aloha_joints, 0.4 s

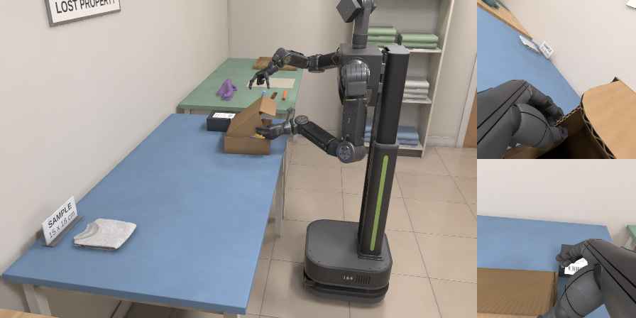R joints 53 57 -48 124 55 -66 86, 512 -141 260, 7 60 -80, 97 -21 -8, 81, tips 13 -11 103, 20 89 104, 5 90 105, -8 33 56, -18 33 50. L joints -6 17 -39 118 115 64 -21, 475 119 130, 93 -32 -15, -32 -95 5, 1, tips 12 -35 104, 19 -48 106, 5 -51 103, -9 -36 47, -18 -35 43. Torso joints 755. Base. Camera 227 1909 821, 17 -89 -42, -98 -19 -1
[-0.104, 0.290, -0.680, 2.058, 2.009, 1.125, -0.365, 0.02, 0.012, -0.035, 0.104, 0.019, -0.048, 0.106, 0.005, -0.051, 0.103, -0.009, -0.036, 0.047, -0.018, -0.035, 0.043, 0.917, 0.998, -0.845, 2.166, 0.968, -1.158, 1.496, 1.00, 0.013, -0.011, 0.103, 0.020, 0.089, 0.104, 0.005, 0.090, 0.105, -0.008, 0.033, 0.056, -0.018, 0.033, 0.050, 0.755, 0.000, 0.000, 0.000]

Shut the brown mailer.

[-0.104, 0.293, -0.680, 2.061, 2.015, 1.123, -0.369, 0.00, 0.014, -0.047, 0.099, 0.016, -0.033, 0.100, 0.005, -0.052, 0.102, -0.009, -0.035, 0.047, -0.018, -0.035, 0.042, 1.212, 0.801, -1.119, 2.118, 1.018, -1.335, 1.430, 1.00, 0.013, -0.010, 0.103, 0.020, 0.089, 0.105, 0.005, 0.090, 0.105, -0.009, 0.034, 0.055, -0.018, 0.033, 0.050, 0.754, 0.000, 0.000, 0.000]
